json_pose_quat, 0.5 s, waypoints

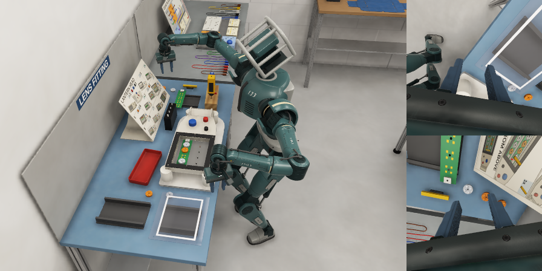R 436 -516 188, -1 -4 -100, 100 3 -1, 45. L 399 422 173, 1 -1 -100, 100 -1 1, 38. Base. Camera 684 1334 1364, -18 -71 -68, -97 26 -2
{"right": {"position": [0.436, -0.516, 0.188], "rotation": [0.010, 0.696, 0.718, -0.017], "gripper": 0.045}, "left": {"position": [0.399, 0.422, 0.173], "rotation": [0.008, 0.710, 0.704, -0.001], "gripper": 0.038}, "base": [0.000, 0.000, 0.000]}

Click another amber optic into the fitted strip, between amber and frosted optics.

{"right": {"position": [0.464, -0.601, 0.136], "rotation": [0.001, 0.577, 0.817, -0.002]}, "base": [0.000, 0.000, 0.001]}
